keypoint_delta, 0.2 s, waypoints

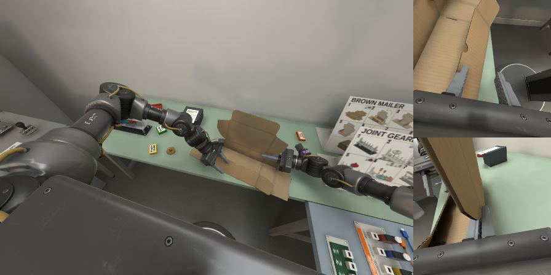R 291 596 364, -86 27 44, 46 3 89, 3. L 83 603 307, 63 71 -32, -46 1 -89, 50. Base. Camera 661, 0 78 63, 100 0 0

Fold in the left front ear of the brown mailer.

R499507499502500504497500496 L475486483496499494500501502 B500500500
